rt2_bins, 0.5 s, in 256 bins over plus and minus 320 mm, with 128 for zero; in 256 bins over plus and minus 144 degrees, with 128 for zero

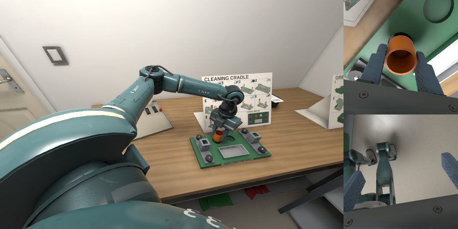R 329 -319 321, 0 0 -100, 0 -100 0, 110. L 502 207 60, 0 0 -100, -1 -100 0, 39. Base. Head 49 37. Camera 86 66 467, 52 61 -60, 76 -65 0

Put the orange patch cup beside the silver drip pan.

0 128 128 128 128 128 128 0 128 128 126 128 128 128 173 128 128 128 128 128
